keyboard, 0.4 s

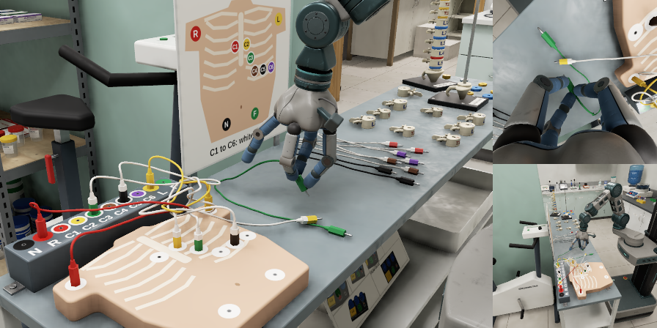R 87 368 846, -12 99 6, -88 -14 45, 103, tips 0 -28 162, 10 0 153, 0 94 157, -10 0 153. Base. Camera 459, 0 39 92, 100 0 0

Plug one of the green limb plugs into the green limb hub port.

> a61 r68 s2 i7 e19 j10 x2
